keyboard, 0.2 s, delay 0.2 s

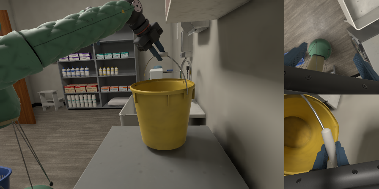R 80 16 661, 55 77 34, 65 -64 40, 19. L -346 -83 1199, 0 100 0, 63 0 -78, 110. Camera 1277, -2 26 96, 100 6 0

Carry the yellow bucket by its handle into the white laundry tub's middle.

R> a2 r6 w10 x19
